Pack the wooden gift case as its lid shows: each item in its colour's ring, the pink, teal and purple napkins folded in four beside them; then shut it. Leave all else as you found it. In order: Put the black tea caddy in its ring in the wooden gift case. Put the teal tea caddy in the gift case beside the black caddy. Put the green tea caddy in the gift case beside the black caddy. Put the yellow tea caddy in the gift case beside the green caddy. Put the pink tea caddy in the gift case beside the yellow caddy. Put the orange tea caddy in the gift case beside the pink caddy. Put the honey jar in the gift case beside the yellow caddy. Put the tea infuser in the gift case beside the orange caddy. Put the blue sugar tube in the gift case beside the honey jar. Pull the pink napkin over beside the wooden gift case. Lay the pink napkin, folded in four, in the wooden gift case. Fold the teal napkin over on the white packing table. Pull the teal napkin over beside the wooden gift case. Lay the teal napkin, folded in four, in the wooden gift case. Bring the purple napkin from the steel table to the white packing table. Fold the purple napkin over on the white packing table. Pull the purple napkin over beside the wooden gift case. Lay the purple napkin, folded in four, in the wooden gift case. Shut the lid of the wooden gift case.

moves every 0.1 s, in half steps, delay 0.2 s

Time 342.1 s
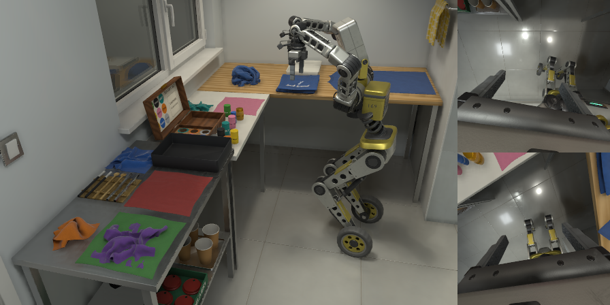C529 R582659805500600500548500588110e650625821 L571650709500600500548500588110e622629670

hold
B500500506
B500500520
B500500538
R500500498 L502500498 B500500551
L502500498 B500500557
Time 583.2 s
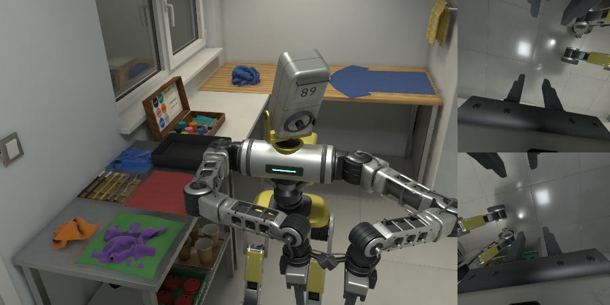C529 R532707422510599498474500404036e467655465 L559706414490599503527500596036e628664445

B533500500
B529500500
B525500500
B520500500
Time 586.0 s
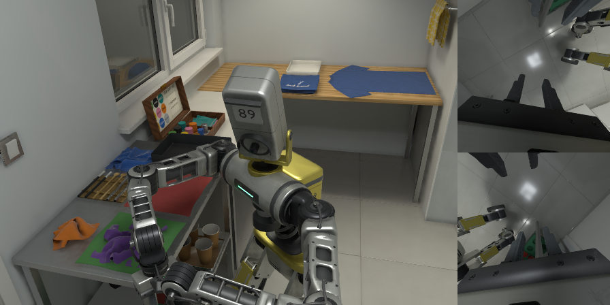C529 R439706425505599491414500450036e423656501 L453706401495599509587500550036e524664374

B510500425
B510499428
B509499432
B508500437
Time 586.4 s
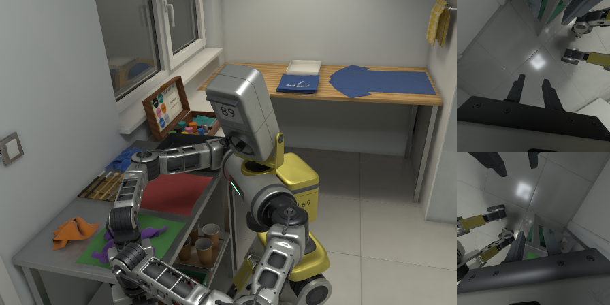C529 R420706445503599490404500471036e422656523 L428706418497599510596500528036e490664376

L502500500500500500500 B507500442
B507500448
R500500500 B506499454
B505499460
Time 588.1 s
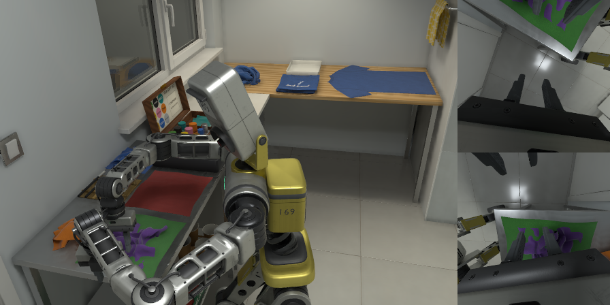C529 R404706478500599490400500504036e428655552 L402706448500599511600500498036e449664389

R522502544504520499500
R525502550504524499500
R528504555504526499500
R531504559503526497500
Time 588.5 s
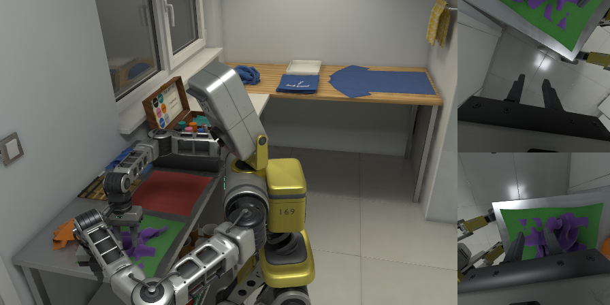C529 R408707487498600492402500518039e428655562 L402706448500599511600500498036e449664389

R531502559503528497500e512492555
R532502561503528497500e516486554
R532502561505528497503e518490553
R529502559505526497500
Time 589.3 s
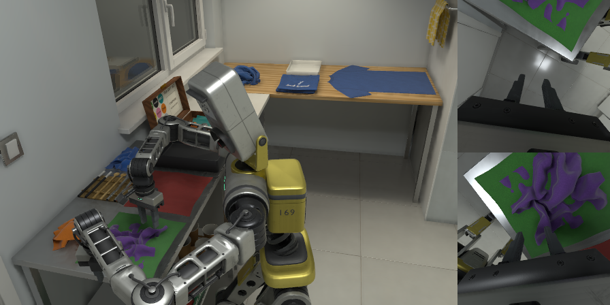C529 R421708513499600498418500557042e435653586 L402706448500599511600500498036e449665389

R515502532502514500500
R511502522502510500500
R507500515502506498500
R504500507
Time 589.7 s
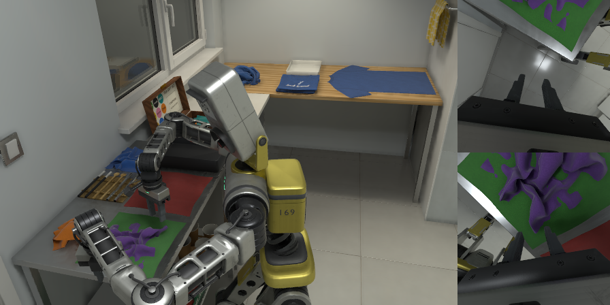C529 R425709521499600500425500567042e438653593 L402706448500599511600500498036e449665389

hold
hold
R500508498
R500516498500500500503
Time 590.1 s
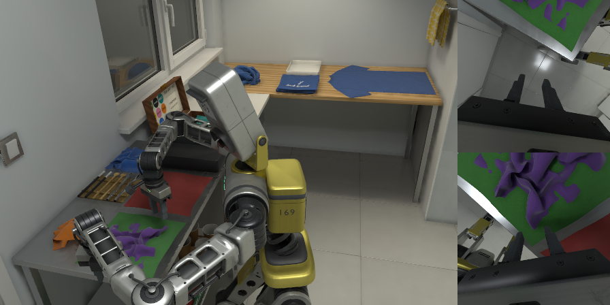C529 R426709522500600500427500568042e439653593 L402706448500599511600500498036e449665389

R500528498
R502536498
R501542496
R499542496
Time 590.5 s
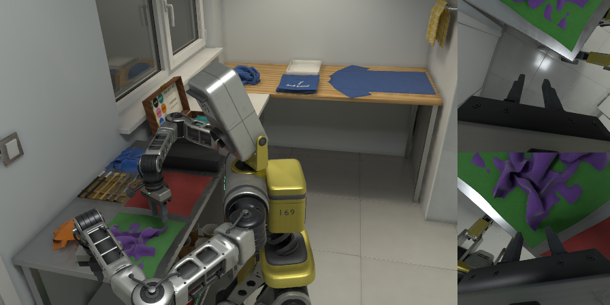C529 R426713522500600500427500568045e438657593 L402706448500599511600500498036e449665389

R500538498
R500530500
R500522500
R500516500
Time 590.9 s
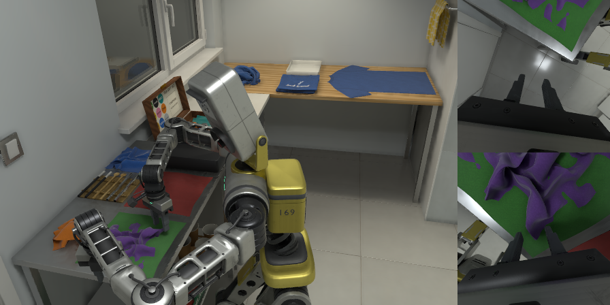C529 R426722521500600500427500568045e437661592 L402706448500599511600500498036e449665389

R500512500e498500498
R500508500e502496500
hold
hold
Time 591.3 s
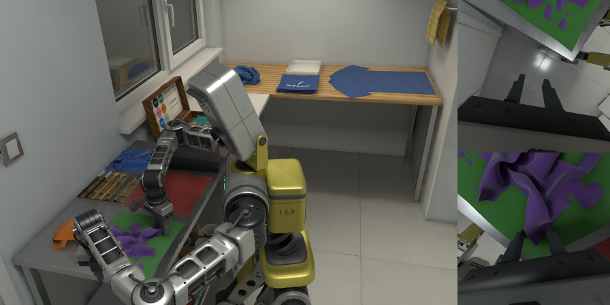C529 R426725521500600500427500568045e437661592 L402706448500599511600500498036e449664389

hold
R500500500500500502492
hold
R500500500500500500500
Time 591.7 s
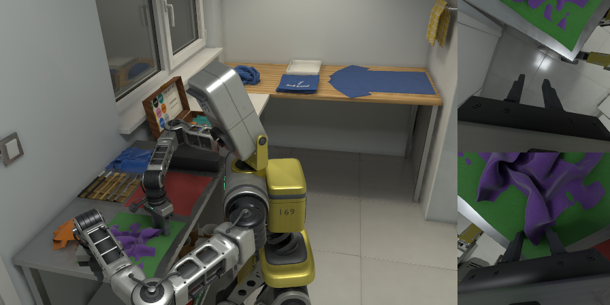C529 R426726521500600500427500568045e437661592 L402706448500599511600500498036e449664389

hold
hold
R500500500500500500490
hold
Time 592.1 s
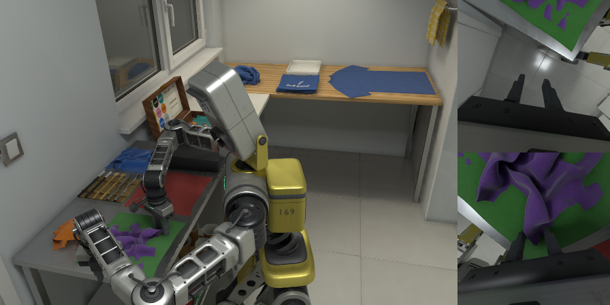C529 R426726521500600500427500568037e437661592 L402706448500599511600500498036e449664389

R500500500500500500490
hold
hold
hold
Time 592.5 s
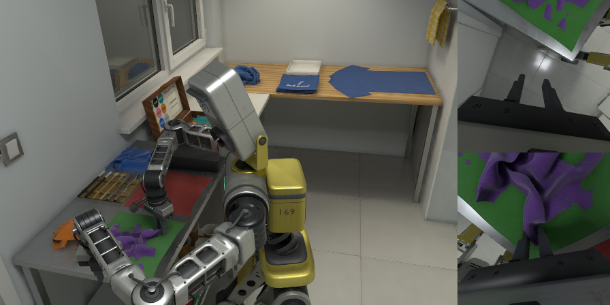C529 R426726521500600500427500568017e437661592 L402706448500599511600500498036e449664389

R500500500500500500491
hold
R500500500500500500503
hold
R500500500500500500490
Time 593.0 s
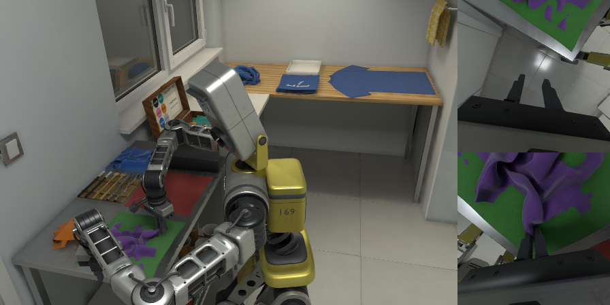C529 R426726521500600500427500568009e437661592 L402706448500599511600500498036e449664389

hold
hold
hold
hold
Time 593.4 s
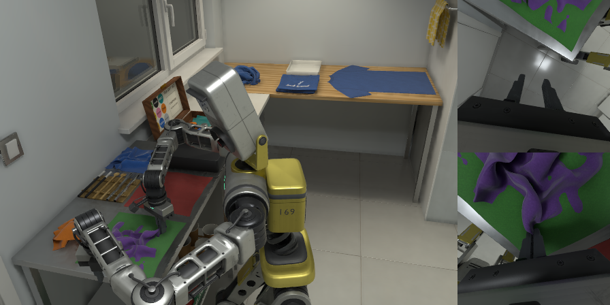C529 R426726521500600500427500568002e437661592 L402706448500599511600500498036e449664389

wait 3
R500498500
R500494500
R500490500
R500486500
R500480498
R500476498
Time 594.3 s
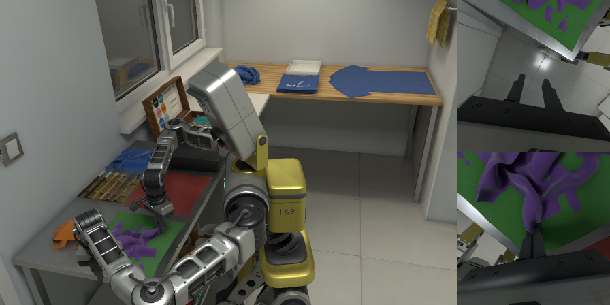C529 R426723521500600500427500568002e437660592 L402706448500599511600500498036e449664389

R498468498
R496462499
R493456497
R493452495
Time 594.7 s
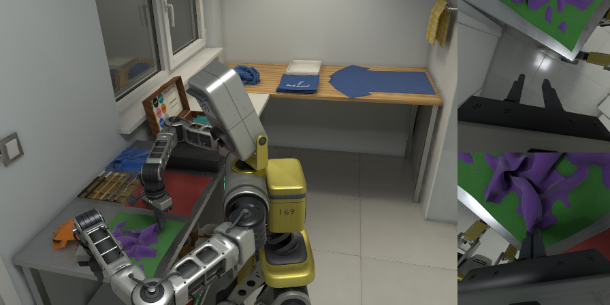C529 R425717521500600500427500568002e438657592 L402706448500599511600500498036e449664389

R495452495
R495452497
R493452497
R493456495
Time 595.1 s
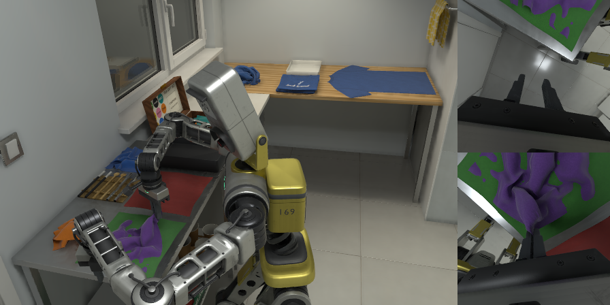C529 R424706520500600500427500568002e438652591 L402706448500599511600500498036e449664389

R495462497e500476492
R496468499e503474495
R496476499e501486496
R498486498
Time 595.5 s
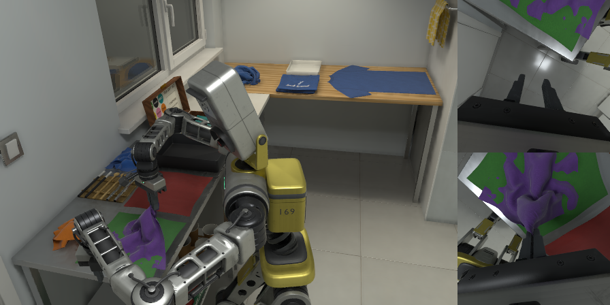C529 R423697519500600500427500568002e438647590 L402706448500599511600500498036e449664389

hold
R500498500
hold
hold
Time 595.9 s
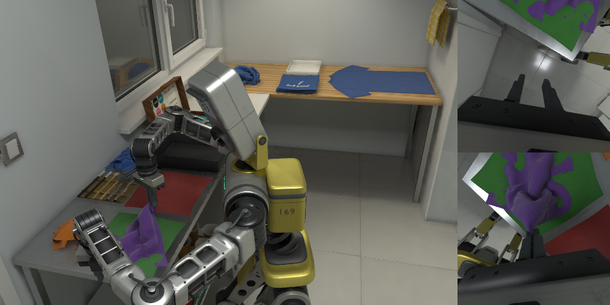C529 R423695519500600500427500568002e438647590 L402706448500599511600500498036e449664389

hold
R500494498
R498486498498500502500
R498476498497500505500
R496466499493500506500
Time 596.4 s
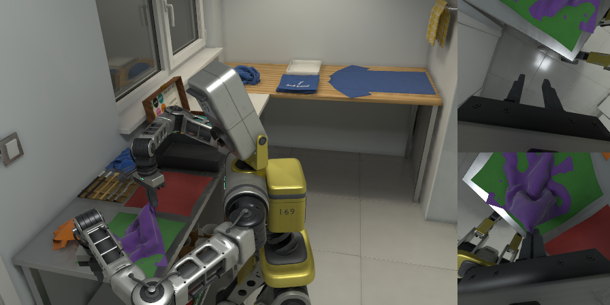C529 R422694519500600500427500568002e438646590 L402706448500599511600500498036e449664389

R493454497491500506500
R493446495492500508500
R492438493490500510500
R492432493490502510500
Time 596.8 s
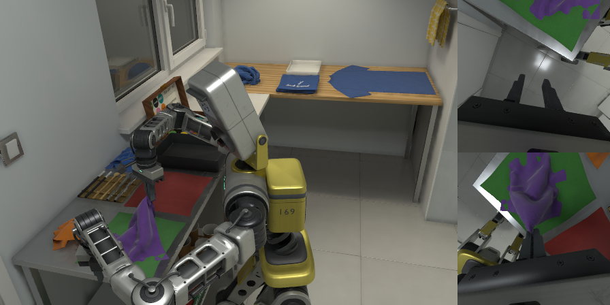C529 R421685519495600494427500568002e440643591 L402706448500599511600500498036e449664389

R490426494488502511500e515468505
R490424494486500511500
R490422494486500513500
R489420494486500513500
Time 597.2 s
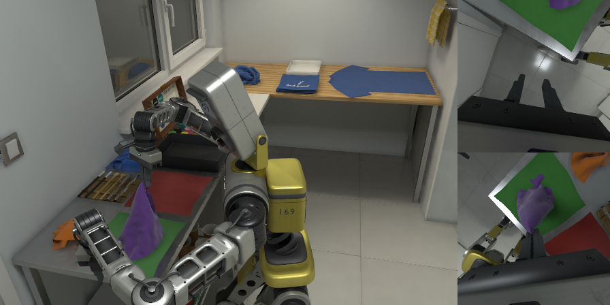C529 R419670517487598486427500569002e443636592 L402706448501599511600500498036e449664389

R488420492488500513500
R490422492488500513500
R490426494488500513500
R490430494488500511500e514474497
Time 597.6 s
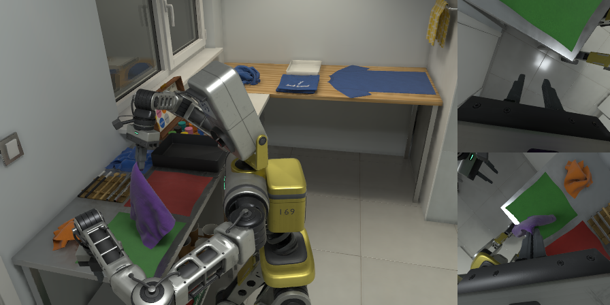C529 R417652516477594476427500569002e445631592 L402706448500599511600500498036e449664389

R492438493488500511500
R492444493490500510500
R493452495492500508500
R495460497493500506500
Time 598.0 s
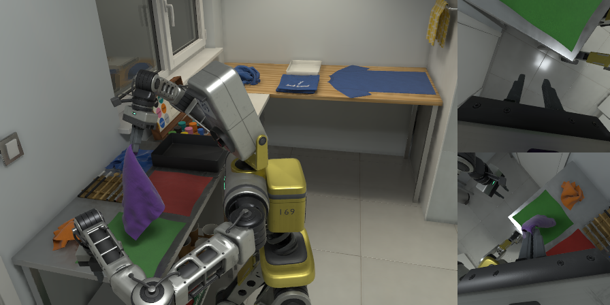C529 R415637514470590468427500569002e448626591 L402706448500599511600500498036e449664389

R498472498
R498484498497500503500
R498492498498500502500
hold
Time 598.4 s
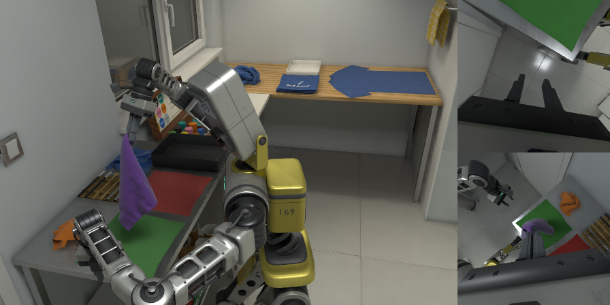C529 R414629514467587464427500568002e448624590 L402706448500599511600500498036e449664389

hold
hold
hold
hold
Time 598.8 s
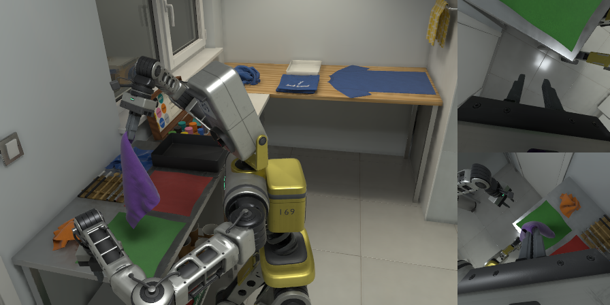C529 R414629514466587464427500568002e448624589 L402706448500599511600500498036e449664389

hold
hold
hold
hold
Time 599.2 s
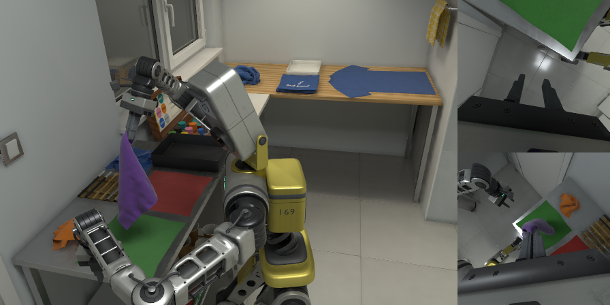C529 R414629514466587464427500568002e448624589 L402706448500599511600500498036e449664389

hold
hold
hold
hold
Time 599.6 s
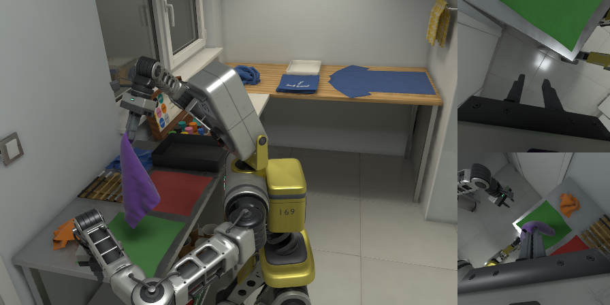C529 R414629514466587464427500568002e448624589 L402706448500599511600500498036e449664389

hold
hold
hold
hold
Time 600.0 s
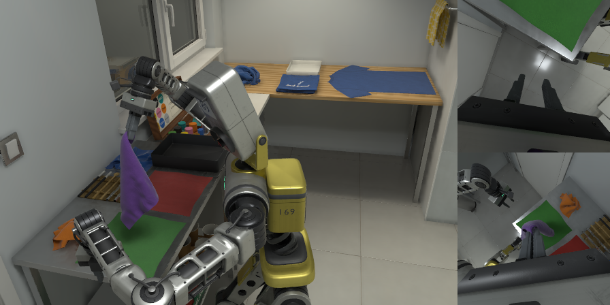C529 R414629514466587464427500568002e448624589 L402706448500599511600500498036e449664389

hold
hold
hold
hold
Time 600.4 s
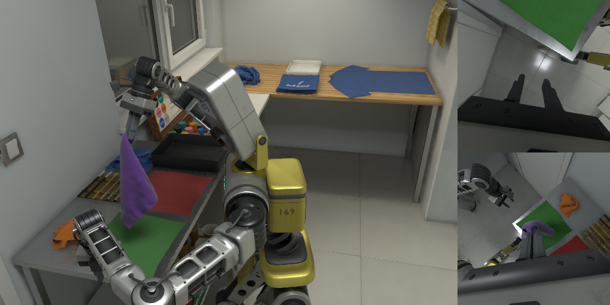C529 R414629514466587464427500568002e448624589 L402706448500599511600500498036e449664389

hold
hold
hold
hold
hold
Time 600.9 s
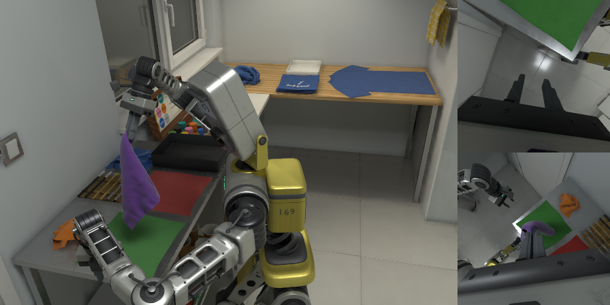C529 R414629514466587464427500568002e448624589 L402706448500599511600500498036e449664389

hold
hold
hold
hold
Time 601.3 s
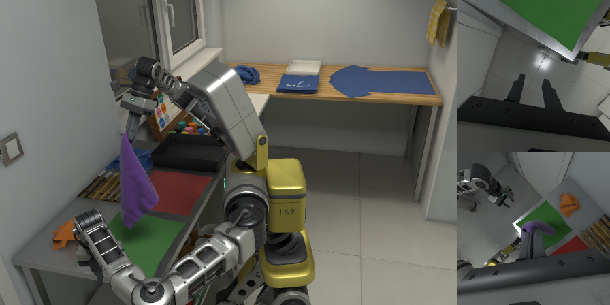C529 R414629514466587464427500568002e448624589 L402706448500599511600500498036e449664389

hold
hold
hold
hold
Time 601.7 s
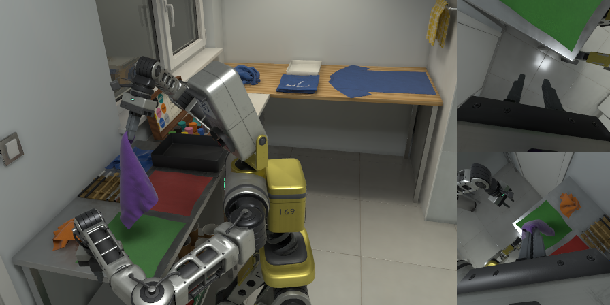C529 R414629514466587464427500568002e448624589 L402706448500599511600500498036e449664389

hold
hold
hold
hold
